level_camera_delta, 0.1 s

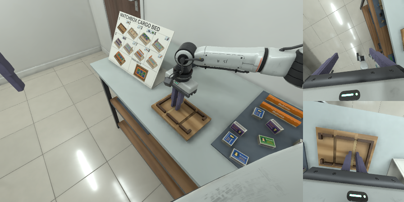R 112 494 414, 0 100 0, -63 0 78, 16. L -380 219 223, 0 100 0, 93 0 38, 128. Base. Head -22 48. Camera 526, 0 74 67, 100 0 0

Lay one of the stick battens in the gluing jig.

R500496500500500500500 L500500500 B500500500 E499500
